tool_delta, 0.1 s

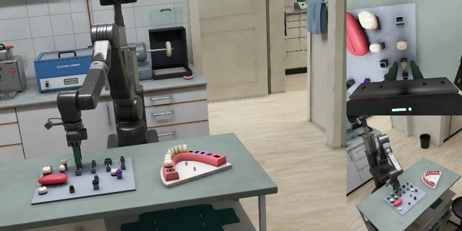R -409 642 1600, 0 100 0, -14 0 99, 35. Base. Camera 1567, -3 30 95, 100 8 0

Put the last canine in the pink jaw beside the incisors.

R501500501500500500465 B500500500
